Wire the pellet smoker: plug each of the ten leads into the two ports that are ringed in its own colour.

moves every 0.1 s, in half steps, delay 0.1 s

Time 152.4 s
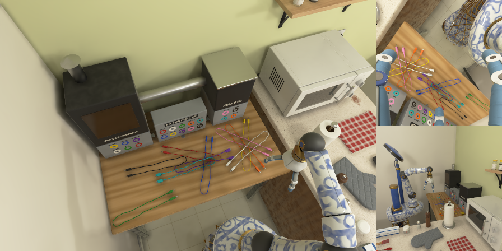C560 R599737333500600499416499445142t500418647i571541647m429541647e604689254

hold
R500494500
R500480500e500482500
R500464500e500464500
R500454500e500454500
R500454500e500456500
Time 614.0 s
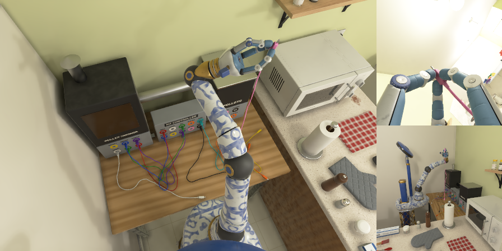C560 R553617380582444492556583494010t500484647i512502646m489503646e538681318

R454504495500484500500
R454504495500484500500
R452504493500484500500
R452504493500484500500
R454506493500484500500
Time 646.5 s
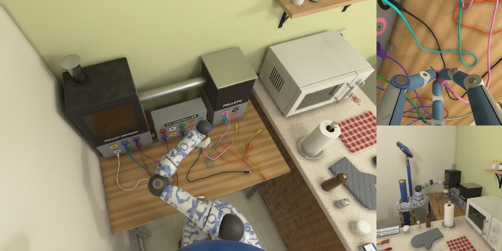C560 R513801389496599511533512406009t500485647i512502646m490503646e465748319

R502500494529500510500
R502500494531500510500
R502500494531500512500
R502502494529500512500
R502502494529500510500e491512477
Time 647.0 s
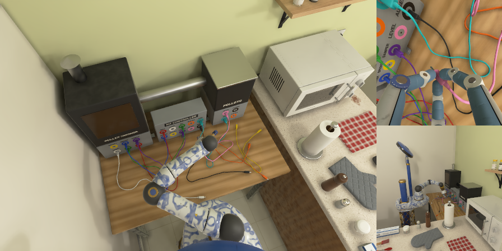C560 R513801388486591538530541414009t500485647i512502646m490503646e461749311

R502502496529500510500
R498506506522500507500
R495512518514500505500
R492516524510500503500
R490516525510500503500
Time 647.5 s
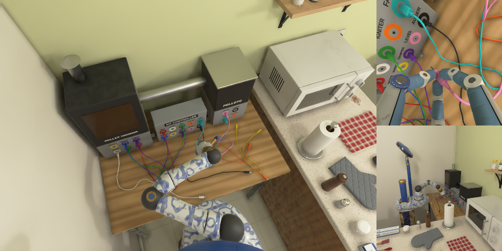C560 R513802390480580557527560425009t500485647i512502646m490503646e459752307

R490514525510500505500e500522504
R490516525508500505500
R492516526508500505500
R492514524510500503500
R490514523510500503500
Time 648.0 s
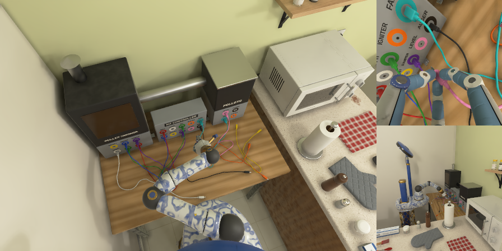C560 R510806397477574563525567430009t500485647i512502646m490503646e460756308

R490516523510500505500
R492516526510502505500
R492516526510502503500
R490514523510500503500
R490514523510500503500
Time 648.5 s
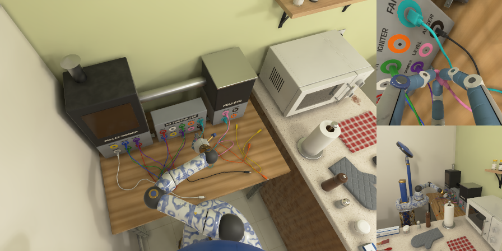C560 R508810404476568569522574436009t500485647i512502646m490503646e460760309

R493514522506500502500
R495514518
R495512516
R495514516
R493514516
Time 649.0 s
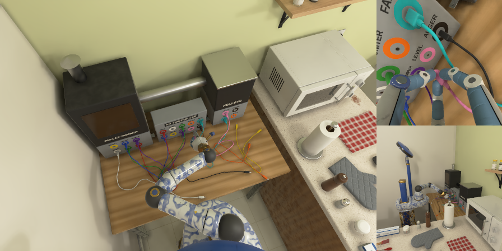C560 R506814409474564572521577439009t500485647i512502646m490503646e461763311

R495514516e504516504
R495514516
R495512516
R495506510
R500502504
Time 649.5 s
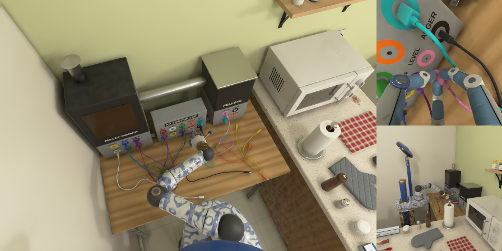C560 R504818414474564572521576439009t500485647i512502646m490503646e462766313

hold
hold
R501494510
R501490520498502500500
R497494522
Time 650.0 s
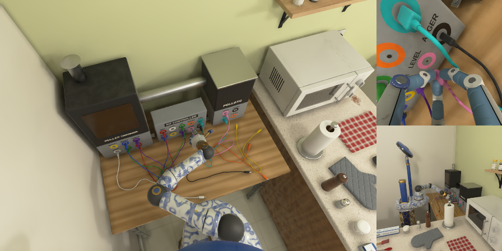C560 R504817416475564572521576439009t500485647i512502646m490503646e463766313

R495500516
R493502512
R495504508
R496504504
R496502502
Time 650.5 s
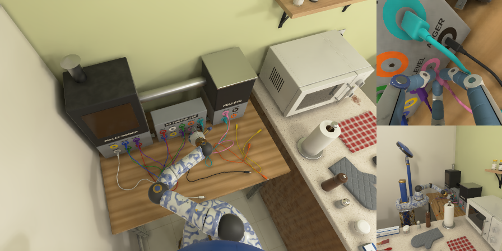C560 R503818419475565572521576438009t500485647i512502646m490503646e464765315

R498500504
R499498508500498500500
R499496512500496502500
R497498512500496502500
R495500512500502498500
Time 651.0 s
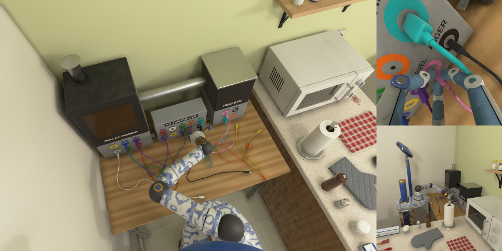C560 R503817420474565571521576439010t500485647i512504646m489504646e464765317

R491500509500508496500
R494500506
R498500506502498502500
R499500508
hold
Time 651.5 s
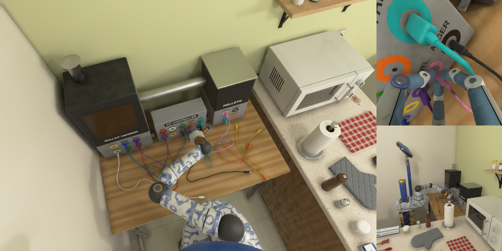C560 R503817421476565572521576438010t500485647i512504646m489505646e464765316

R496500506500498500500
hold
R498502506
Rt500499500i503504500m496504501
R498502504t500496500i506506500m493506501
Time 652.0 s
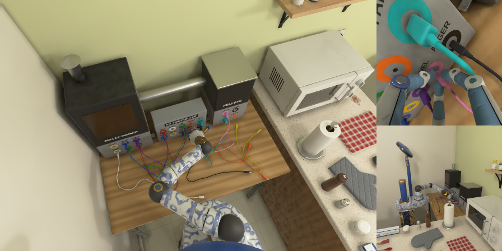C560 R502817421475565572521576438011t500485647i512505646m489505646e464765317

R500502500i506506500m492506501
Ri505505500m495503500
R502498496i501501501m499500500
R505498488i499499501m501499500
R506498476i498498500
